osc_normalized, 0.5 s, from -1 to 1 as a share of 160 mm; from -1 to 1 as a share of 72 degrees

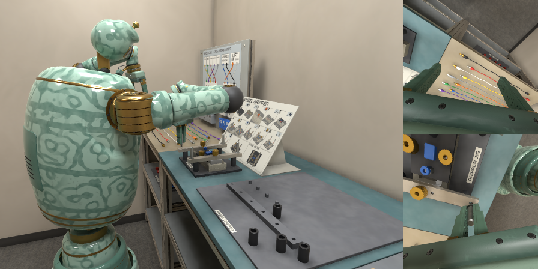R 412 3 102, 0 0 -100, -99 -17 0, 11. L 379 299 273, 21 0 -98, -1 100 0, 110. Base. Camera -214 -864 388, 63 74 -24, 76 -65 0

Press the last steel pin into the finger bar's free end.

[0.003, -0.005, -0.054, 0.000, 0.000, 0.000, 1.00, 0.000, 0.000, 0.000, 0.000, 0.000, 0.000, -1.00, 0.000, 0.000, 0.000]
